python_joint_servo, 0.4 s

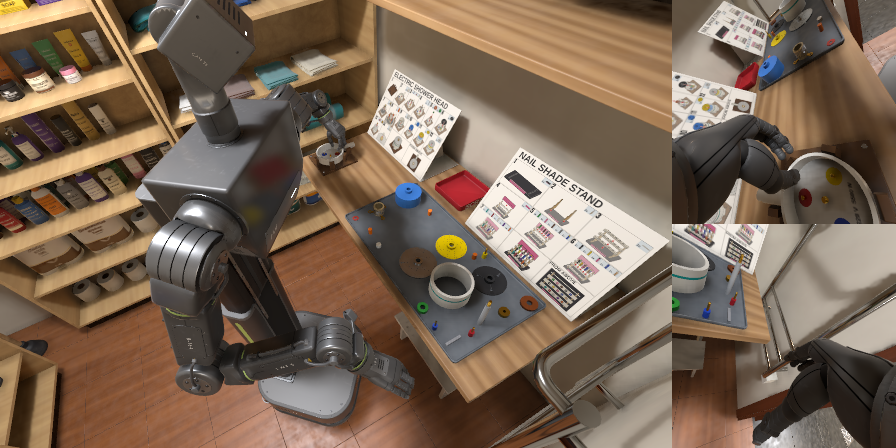R joints -17 18 -9 130 3 -75 19, 380 -199 138, 0 0 -100, 100 0 0, 81, tips 13 -10 103, 18 89 104, 3 90 105, -11 90 102, -24 88 86. L joints -55 36 62 61 98 -72 -100, 15 661 99, -11 9 -99, -95 28 13, 20, tips 13 -23 104, 20 -55 105, 5 -56 105, -9 -34 55, -18 -34 50. Torso joints 931. Base. Camera 415 -419 925, -26 60 -75, 96 27 -11
right.servo_j([-0.291, 0.313, -0.160, 2.277, 0.054, -1.304, 0.332])
right.gripper.move(0.081)
right.move_thumb(0.013, -0.010, 0.103)
right.move_index(0.018, 0.089, 0.104)
right.move_middle(0.003, 0.090, 0.105)
right.move_ring(-0.011, 0.090, 0.102)
right.move_little(-0.024, 0.088, 0.086)
left.servo_j([-0.953, 0.634, 1.081, 1.061, 1.715, -1.252, -1.744])
left.gripper.move(0.020)
left.move_thumb(0.013, -0.023, 0.104)
left.move_index(0.020, -0.055, 0.105)
left.move_middle(0.005, -0.056, 0.105)
left.move_ring(-0.009, -0.034, 0.055)
left.move_little(-0.018, -0.034, 0.050)
torso.move(0.931)
base.move(0.000, 0.000, 0.000)

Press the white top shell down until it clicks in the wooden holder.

left.servo_j([-0.927, 0.578, 1.146, 1.004, 1.737, -1.168, -1.558])
left.gripper.move(0.019)
left.move_thumb(0.013, -0.023, 0.103)
left.move_middle(0.006, -0.056, 0.105)
left.move_little(-0.018, -0.033, 0.050)
